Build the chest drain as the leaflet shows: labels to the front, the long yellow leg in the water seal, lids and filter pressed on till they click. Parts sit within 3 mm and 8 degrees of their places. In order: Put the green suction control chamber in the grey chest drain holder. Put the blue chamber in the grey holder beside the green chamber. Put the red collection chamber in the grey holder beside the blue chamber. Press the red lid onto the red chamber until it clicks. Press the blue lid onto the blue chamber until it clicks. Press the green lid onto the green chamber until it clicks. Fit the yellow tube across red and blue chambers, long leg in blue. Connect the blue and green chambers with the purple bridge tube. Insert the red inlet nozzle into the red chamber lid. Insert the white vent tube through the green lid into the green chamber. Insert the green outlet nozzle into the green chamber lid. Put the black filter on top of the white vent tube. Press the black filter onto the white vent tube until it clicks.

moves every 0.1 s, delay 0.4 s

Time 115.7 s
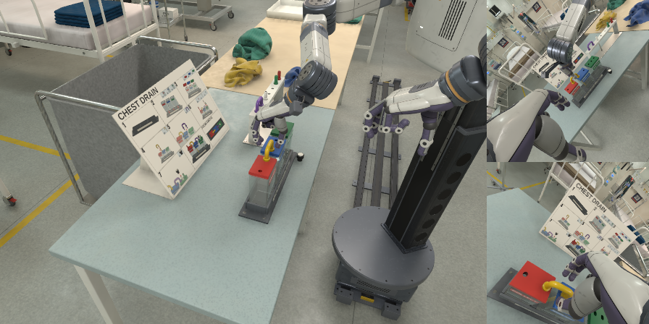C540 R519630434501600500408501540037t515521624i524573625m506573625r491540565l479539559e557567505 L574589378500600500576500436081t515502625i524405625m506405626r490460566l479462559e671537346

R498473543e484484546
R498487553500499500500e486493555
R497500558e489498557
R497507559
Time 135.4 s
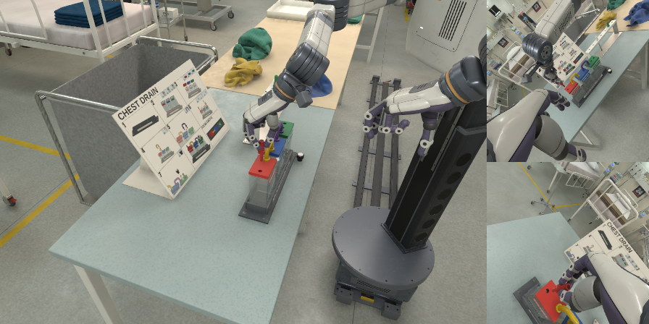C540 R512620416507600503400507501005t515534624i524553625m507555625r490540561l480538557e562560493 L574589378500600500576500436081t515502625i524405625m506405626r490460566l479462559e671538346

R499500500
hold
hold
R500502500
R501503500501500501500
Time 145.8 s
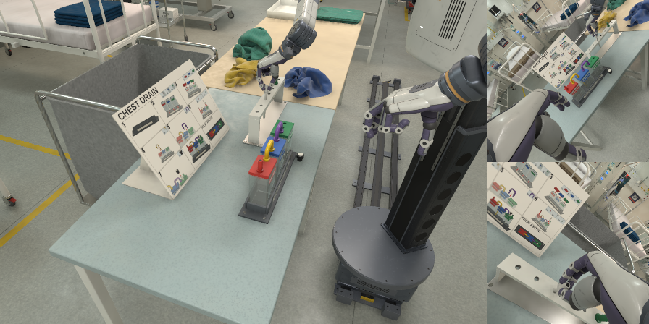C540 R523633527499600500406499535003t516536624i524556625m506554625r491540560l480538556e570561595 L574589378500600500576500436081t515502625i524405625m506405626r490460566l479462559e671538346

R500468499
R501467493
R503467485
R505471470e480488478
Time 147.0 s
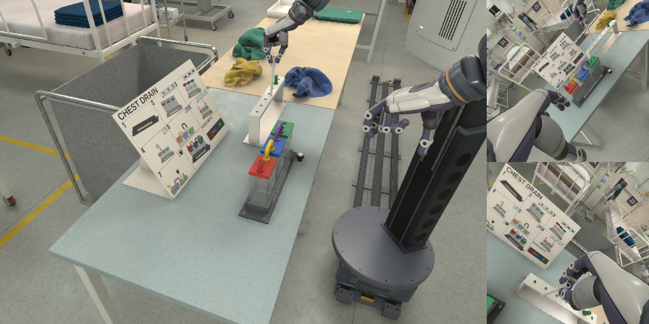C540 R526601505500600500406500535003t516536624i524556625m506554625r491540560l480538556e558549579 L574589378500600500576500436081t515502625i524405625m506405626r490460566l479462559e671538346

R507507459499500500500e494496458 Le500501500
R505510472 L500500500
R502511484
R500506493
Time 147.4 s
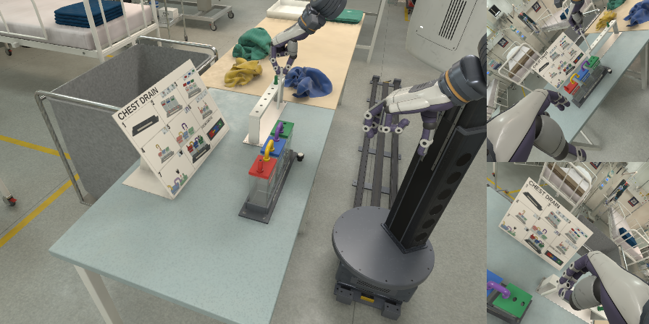C540 R531600482500600499406501535003t516536624i524556625m506554625r491540560l480538556e550548557 L574589378500600500576500436081t515502625i524405625m506405626r490460566l479462559e671537346

hold
hold
hold
hold
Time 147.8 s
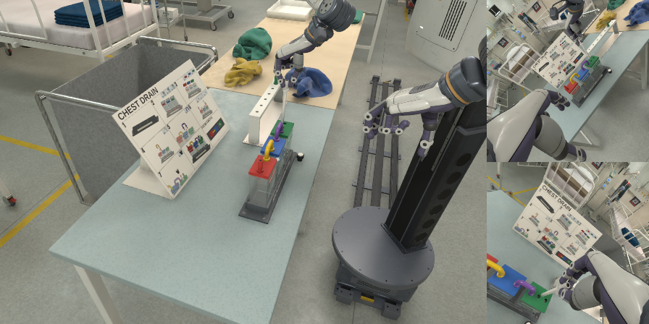C540 R533604469500600498407501535003t516536624i524556625m506554625r491540560l480538556e548548544 L574589378500600500576500436081t515502625i524405625m506405626r490460566l479462559e671538346

R500503500500500499500
R500507500
hold
hold
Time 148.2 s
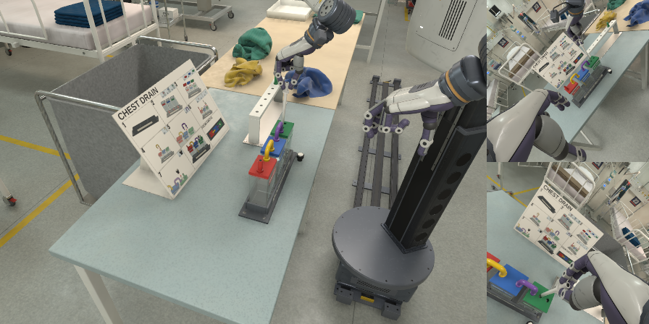C540 R533604469500600498406501535003t516536624i524556625m506554625r491540560l480538556e548549543 L574589378500600500576500436081t515502625i524405625m506405626r490460566l479462559e671538346

hold
R501503500
R501506500
R500510500
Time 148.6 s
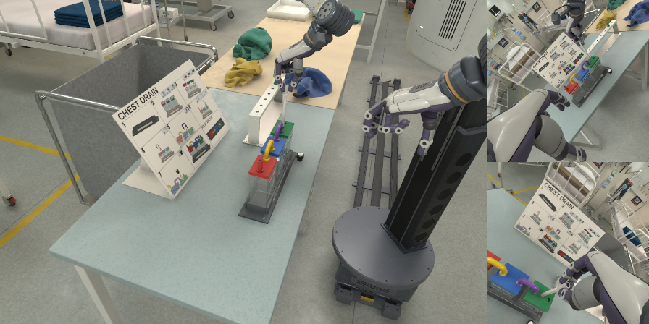C540 R533606469501600498406502535003t516536624i524556625m506554625r491540560l480538556e548550543 L574589378500600500576500436081t515502625i524405625m506405626r490460566l479462559e671538346

R499512500
R500518500
R500524500
R500529500e501514498
R500531500e501514498
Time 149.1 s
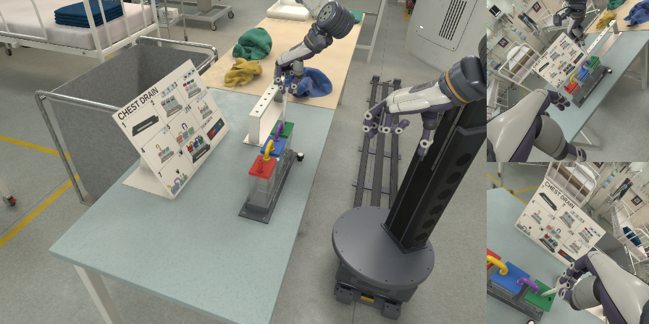C540 R533608469501600498406502535003t516536624i524556625m506554625r491540560l480538556e548551543 L574589378500600500576500436081t515502625i524405625m506405626r490460566l479462559e671538346

R500532500e501514498
R500531500e502517497
R500528500e502516498
R500525500e502513497
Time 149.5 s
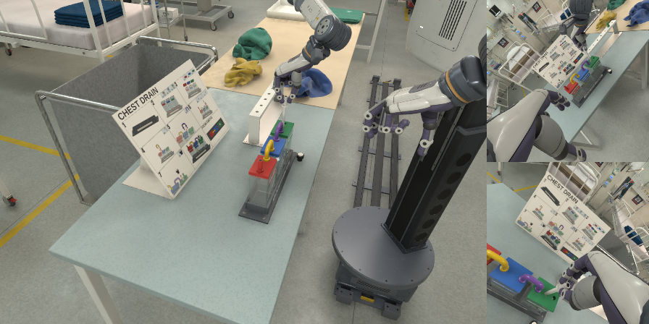C540 R533617469501600498406502535003t516536624i524556625m506554625r491540560l480538556e548556543 L574589378500600500576500436081t515502625i524405625m506405626r490460566l479462559e671537346

R500520501e501509499
R500513500
hold
R500501500
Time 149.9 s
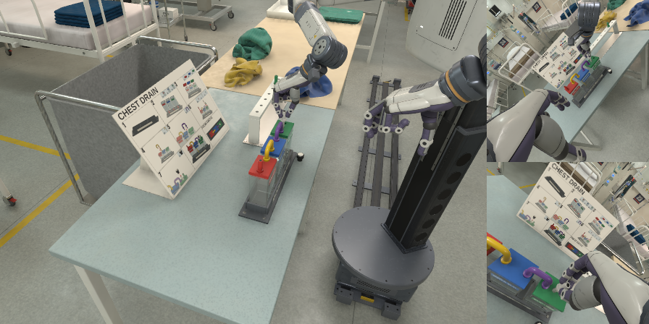C540 R533629469501600498406502535003t516536624i524556625m506554625r491540560l480538556e549562541 L574589378500600500576500436081t515502625i524405625m506405626r490460566l479462559e671537346

hold
hold
Rt500504499i499497499m500498499l500500501
Rt500499500i500499500m500499500l500500501
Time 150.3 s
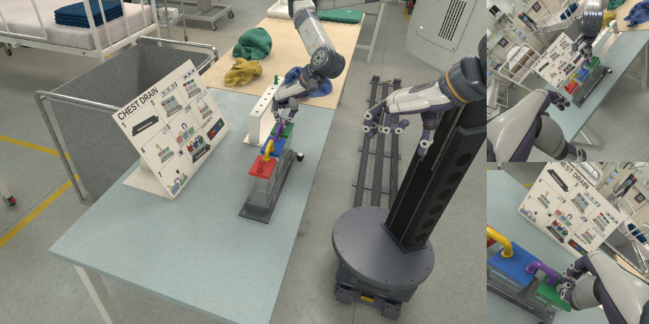C540 R533635469501600498406502535003t515537624i524556625m506554625r491540560l480538556e549565541 L574589378500600500576500436081t515502625i524405625m506405626r490460566l479462559e671538346

Rt500498500i500502500m500502500l501500500
Rt500496500i500504500m500505500l500500499
Rt500490500i501511500m500513500r500500502l500500501
Rt500485500i500518500m500520500r500500503
Rt500489500i500513500m500514500r500500504l500501502
Rr499501503l500501502
Rr499500502l500501501
Rr500500502l500501501
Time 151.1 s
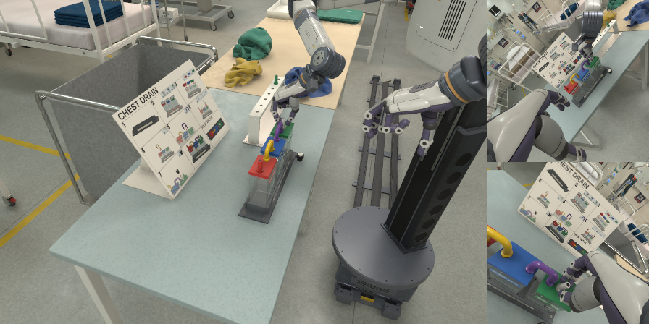C540 R533635469501600498406502535014t515531625i524561626m506560625r491540560l479537556e549565541 L574589378500600500576500436081t515502625i524405625m506405626r490460566l479462559e671538346

Rr500500502
hold
R500497500r500500501
R500491500
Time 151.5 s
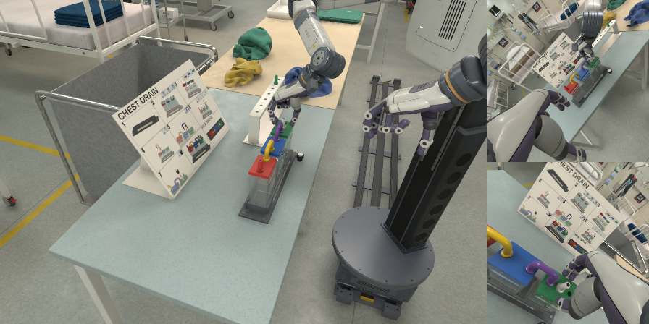C540 R533635469501600498406502535038t515520625i524574626m506574625r490540564l479538559e549565541 L574589378500600500576500436081t515502625i524405625m506405626r490460566l479462559e671538346

R500481501
R500473502500501499500
R501470511500502499500
R501470525500504500500e500482523
R501476540500505500500e503484536
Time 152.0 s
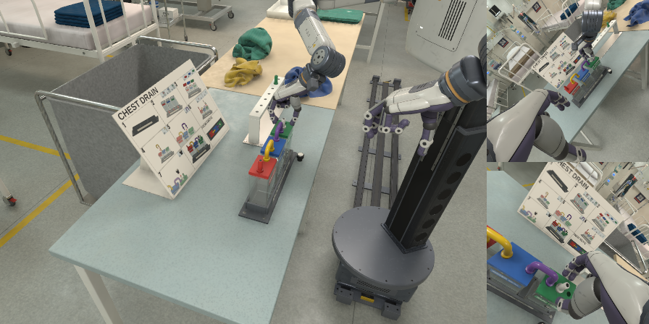C540 R533634469501600498406502535038t515520625i524574626m506574625r490540566l479539560e549564541 L574589378500600500576500436081t515502625i524405625m506405626r490460566l479462559e671538346

R501485550500507500500e506488544
R501494555501507500500e509492547
R501499556501508500500
R501500555501508500500
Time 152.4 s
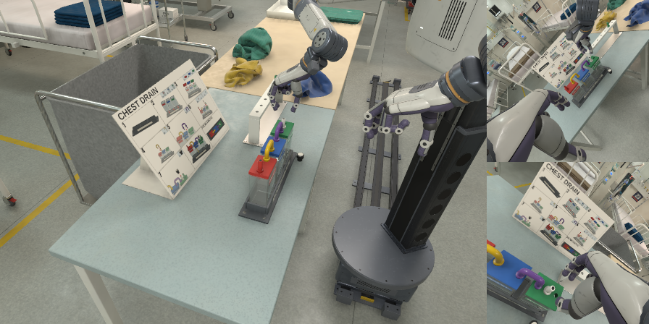C540 R533623473501600498407502538038t515520625i524574626m506574625r490540566l479539560e549559546 L574589378500600500576500436081t515502625i524405625m506405626r490460566l479462559e671538346

R502503554501508499500
R502503555501507500500e522496545
R501503555501507500500
R501502555500508500500
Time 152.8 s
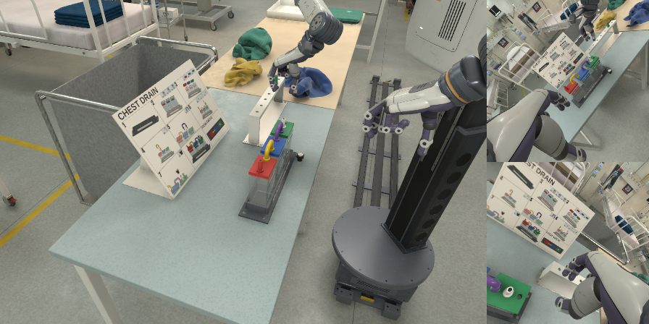C540 R533619494501600498412501547038t515520625i524574626m506574625r490540566l479539560e552555565 L574589378500600500576500436081t515502625i524405625m506405626r490460566l479462559e671538346

R501503555500508500500
R501503556501508500500
R501505556501508500500e537496539
R501508554501507500500e537496534
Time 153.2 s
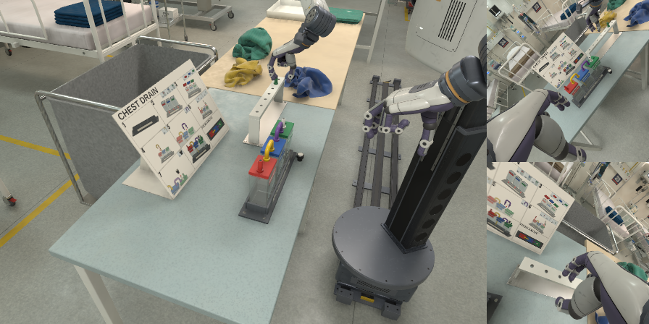C540 R534620516501600499417501556038t515520625i524574626m506574625r490540566l479539560e561554584 L574589378500600500576500436081t515502625i524405625m506405626r490460566l479462559e671538346

R501512552501507500500e536497530
R501517545501506500500
R501521534500505500500
R501521523500503500500
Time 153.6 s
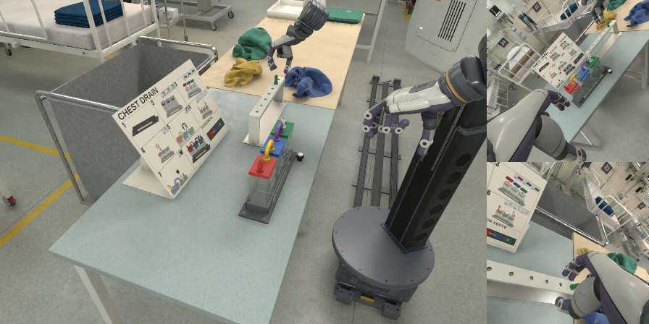C540 R535621538501600499423501564038t515520625i524574626m506574625r490540566l479539560e575554600 L574589378500600500576500436081t515502625i524405625m506405626r490460566l479462559e671538346

R500519512
R500514504
hold
hold
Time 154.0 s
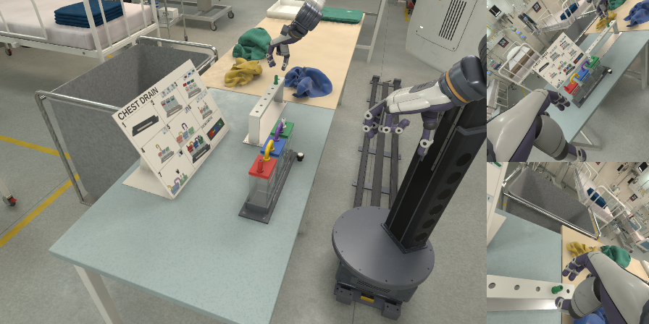C540 R535627556501600499429501571038t515520625i524574626m506574625r490540566l479539560e588553610 L575589378500600500576500436081t515502625i524405625m506405626r490460566l479462559e671538346

hold
R499504500t500506500i499494500m500495500
R499509500501501501500
R500513500i500494500m500495500
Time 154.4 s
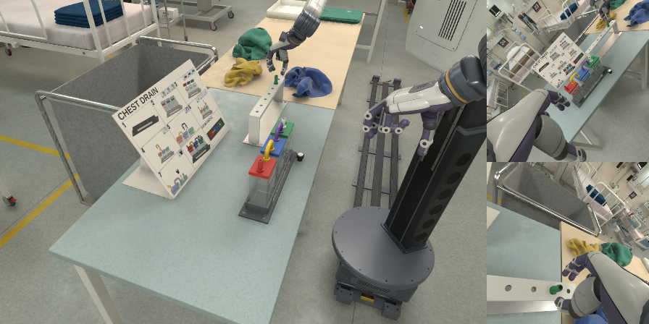C540 R535633560501600499430501571038t515520625i524574626m506574625r490540566l479539560e589555611 L574589378500600500576500436081t515502625i524405625m506405626r490460566l479462559e671538346

R500514500t500505500i500494500m500495500
R500513500t500504500i500494500m500495500
R500512500t500505500i500494500m500495500
R500507500t499505500i500494500m500495500
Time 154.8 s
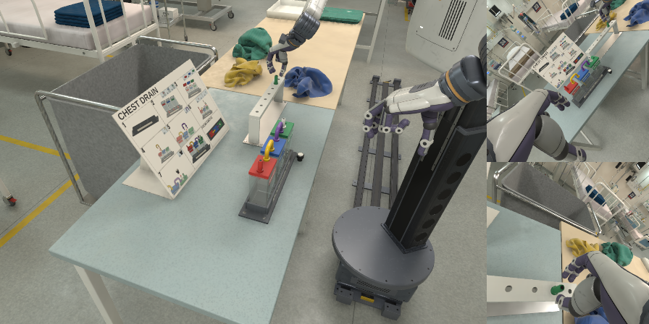C540 R535635560500600500430500572029t515525625i523569626m506569625r490540566l479539560e588555610 L575589378500600500576500436081t515502625i524405625m506405626r490460566l479462559e671538346

Rt499505500i500494500m500495500
Rt500505500i500494500m500495500
Rt500505500i500493500m500494500
Rt500505500i500493500m500494500
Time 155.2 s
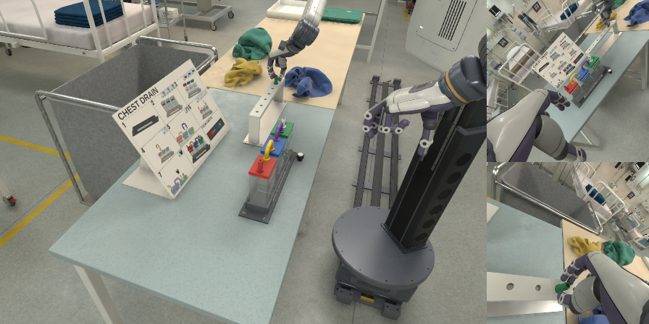C540 R535640560500600500431500572017t516530625i524562626m506563625r490540566l479539560e586557609 L574589378500600500576500436081t515502625i524405625m506405626r490460566l479462559e671538346

Rt500503499i499497499m500499499
Rt501508497i499497498m500498498r500500499l500500499
Rt501512495i498496497m500496497r500500497l501500497
Rt502513495i499494497m499494497
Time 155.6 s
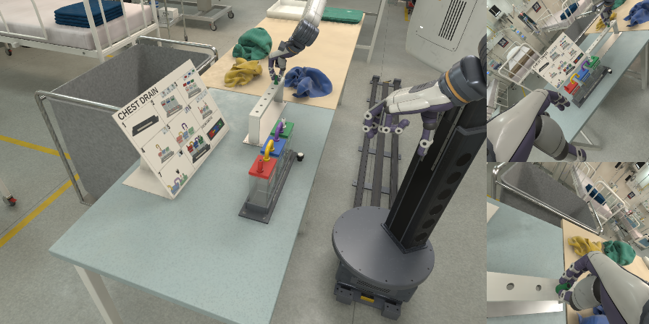C540 R535640560500600500431500572007t515534625i524555627m506558626r490540566l479539560e586557609 L574589378500600500576500436081t515502625i524405625m506405626r490460566l479462559e671538346

Rt502511496r500500497
Rt502511497r500500497l501500497
hold
Rt501510497r500500497
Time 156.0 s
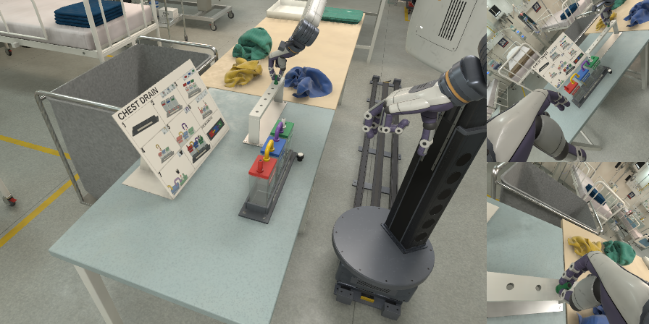C540 R535640560500600500431500572005t515536624i524554626m507558625r490540564l479539558e586557609 L574589378500600500576500436081t515502625i524405625m506405626r490460566l479462559e671538346

Rl501499501
hold
hold
Rl501500502
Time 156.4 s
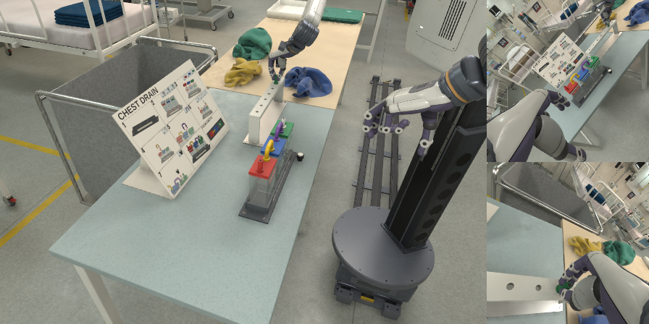C540 R535640560500600500431500572003t515537624i524553625m506558625r490540561l480539555e586557609 L574589378500600500576500436081t515502625i524405625m506405626r490460566l479462559e671538346

hold
Rl501499501
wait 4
R500494500
R500486500
R500477499
R500473496500499500500
R500474484501497500500
R500480469501495500500e480495487
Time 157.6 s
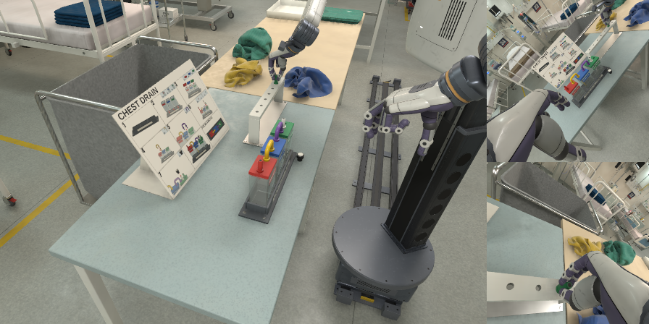C540 R535640560500600500431500572003t515537624i524553625m506558625r491540559l480537556e586557609 L574589378500600500576500436081t515502625i524405625m506405626r490460566l479462559e671538346

R500486454501493500500
R499489447501493501500
R500492443501492500500
R501494443501492500500
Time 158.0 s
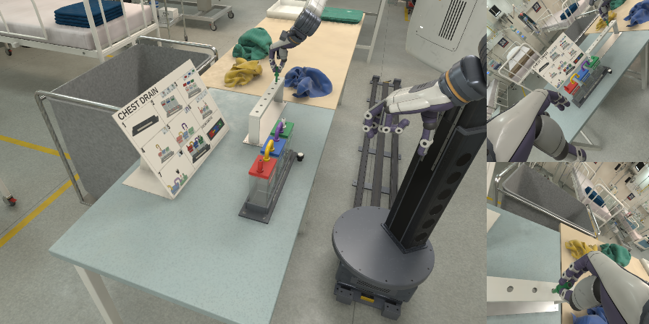C540 R535630557500600501429499571003t515537624i524553625m506558625r491540559l480537556e587555610 L575589378500600500576500436081t515502625i524405625m506405626r490460566l479462559e671538346

R501495443500492500500e463503455
R500495443500492500500e466501454
R499495443501491501500e469500451
R500495442501491500500
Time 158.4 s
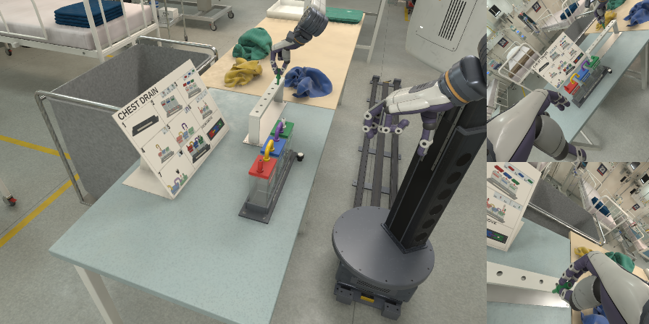C540 R535625538499600502423498564003t515537624i524553625m506558625r491540559l480537556e573555599 L574589378500600500576500436081t515502625i524405625m506405626r490460566l479462559e671538346

R500495443501492500500
R501496444500492500500
R501497444500492501500e484500449
R500499447501492501500
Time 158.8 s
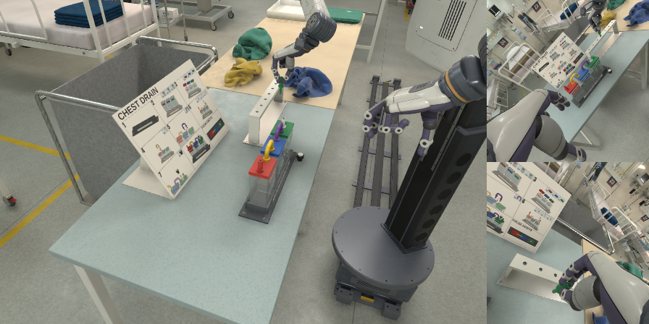C540 R535623515498600503416497554003t515537624i524553625m506558625r491540559l480537556e559556580 L574589378500600500576500436081t515502625i524405625m506405626r490460566l479462559e671538346

R500501451501493500500
R500504460500494500500
R500507473500496500500
R500509485500497500500
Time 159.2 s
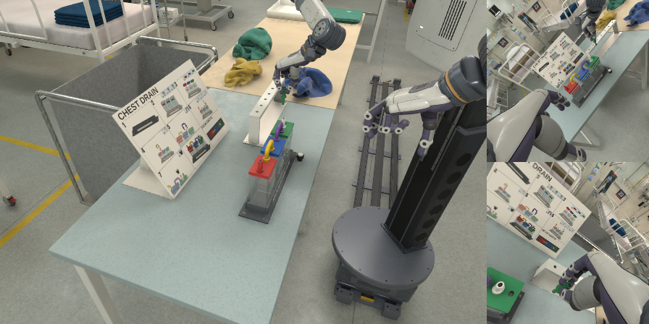C540 R535622493498600504411496545003t515537624i524553625m506558625r491540559l480537556e551558560 L574589378500600500576500436081t515502625i524405625m506405626r490460566l479462559e671538346

R500507493
hold
hold
hold
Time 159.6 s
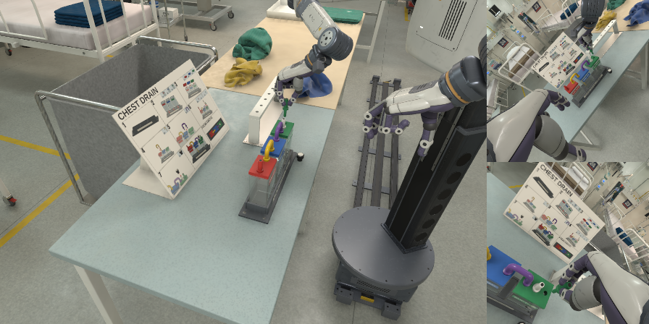C540 R535623476497600505407495537003t515537624i524553625m506558625r491540559l480537556e549559545 L574589378500600500576500436081t515502625i524405625m506405626r490460566l479462559e671538346

R501502501499500500500
R501504501
R500505501499501500500
R500505501
R500506500
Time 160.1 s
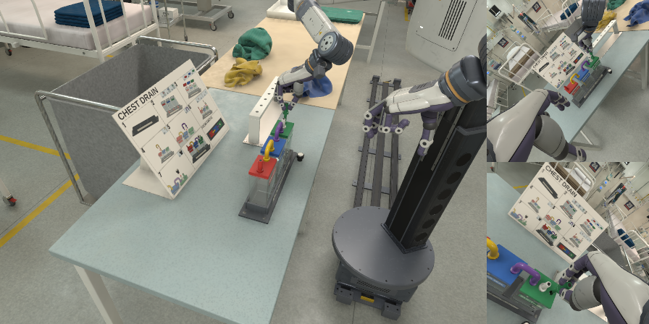C540 R535625474497600505407496536003t515537624i524553625m506558625r491540559l480537556e549560543 L574589378500600500576500436081t515502625i524405625m506405626r490460566l479462559e671538346

R500506500
R500507500
R500509500e500501498
R500512500
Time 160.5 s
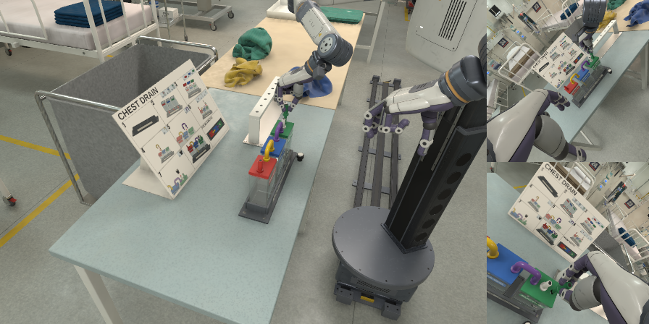C540 R535626474497600504407496536003t515537624i524553625m506558625r491540559l480537556e549561544 L574589378500600500576500436081t515502625i524405625m506405626r490460566l479462559e671538346

R500513500
R500512500
R500510500
hold
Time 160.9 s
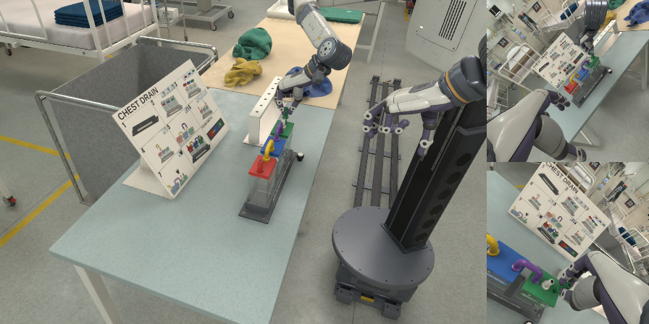C540 R535629474497600504407496536003t515537624i524553625m506558625r491540559l480537556e549563543 L574589378500600500576500436081t515502625i524405625m506405626r490460566l479462559e671538346

hold
hold
Rt501507498i499496499m500496498l500499501
Rt500503499i500499499m500498499l500500501
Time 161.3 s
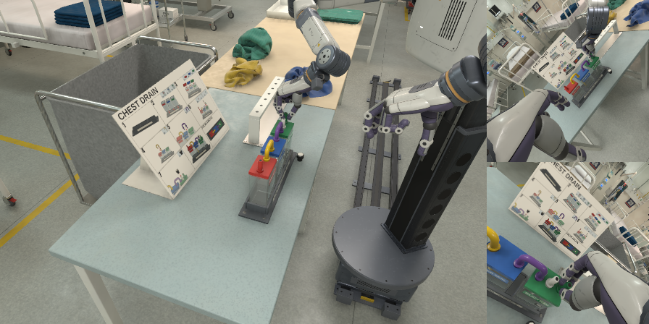C540 R535634474497600504407496536003t515537624i524553625m506558625r491540559l480537556e550565543 L574589378500600500576500436081t515502625i524405625m506405626r490460566l479462559e671538346

Rt500499500i500501500m500501500l500501500
Rt500497500i500503500m500503500l500501499
Rt500495500i500505500m500505500
Rt500482500i500521500m500517500r500500502l500500501
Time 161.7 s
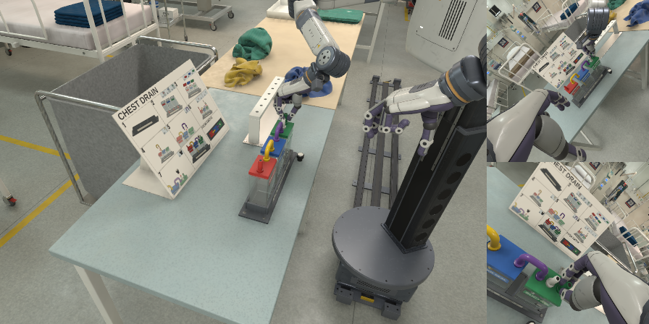C540 R535634474497600504407496536004t515537624i525553625m506558625r491540559l480537557e550565543 L574589378500600500576500436081t515502625i524405625m506405626r490460566l479462559e671538346

Ri500522500m500517500r500500504l500501503
Ri499516500m501511500
Ri499505500r500500504l500501501
Rl500501501
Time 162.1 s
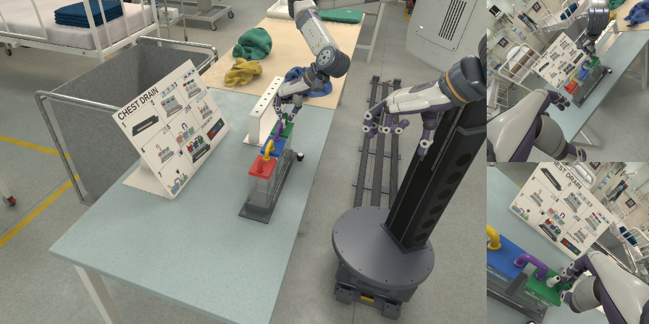C540 R535635474497600504407496536012t515532624i525557625m506563625r490540559l479538556e550565543 L574589378500600500576500436081t515502625i524405625m506405626r490460566l479462559e671538346

R500499500
R500494500r499500502
R500487500
R500478500r500500501
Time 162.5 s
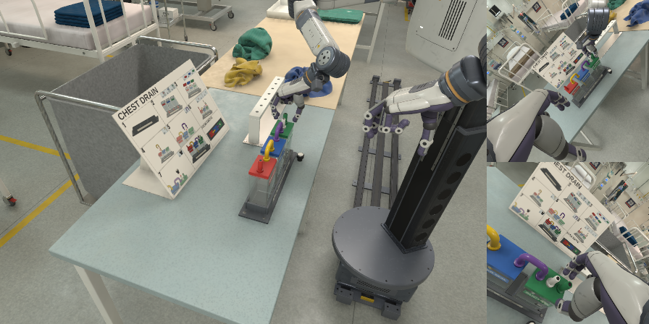C540 R535635474497600504407496536044t515518624i524577625m506577625r491540564l479539559e550565543 L574589378500600500576500436081t515502625i524405625m506405626r490460566l479462559e671538346

R503473502500503500500e498485501
R512473510499512499500e497478501
R521480517497522499500e498477497
R526502518497529499500e498484491
